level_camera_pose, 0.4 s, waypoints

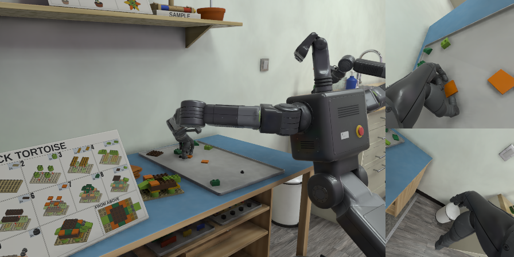R 677 251 1692, 0 100 0, -58 0 81, 96, tips 15 -12 123, 21 106 124, 4 106 125, -13 107 122, -28 104 102. L -23 513 1537, 0 100 0, -37 0 -93, 24, tips 17 -19 106, 16 -74 108, 6 -44 74, -10 -41 66, -22 -39 59. Base. Camera 1254, 0 23 97, 100 0 0
R669563673500600500442500581096t500500500i500500500m500500500r500500500l500500500 L494628634500600500463500407024t500500500i500500500m500500500r500500500l500500500 B500500500

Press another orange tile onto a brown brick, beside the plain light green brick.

L494629634500600500463500407017t500496500i500507500m499500499l500500499
